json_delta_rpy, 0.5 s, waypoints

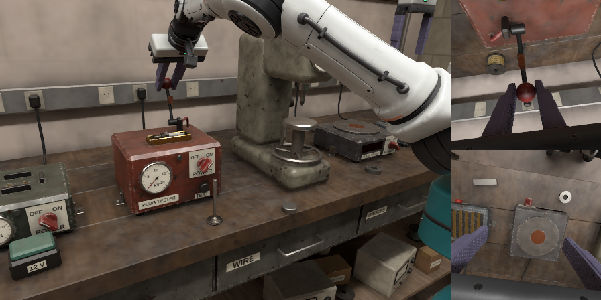R 526 -363 1276, 0 0 -100, 0 100 0, 128. L 692 417 1185, 70 0 -71, -1 100 0, 31. Camera -149 705 1332, 81 -46 -36, -49 -87 3

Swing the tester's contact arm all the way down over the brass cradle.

{"right": {"position": {"x": 0.0, "y": 0.1, "z": 0.0}}, "left": {"position": {"x": -32.6, "y": 0.4, "z": 5.8}, "grip": 0.17}}
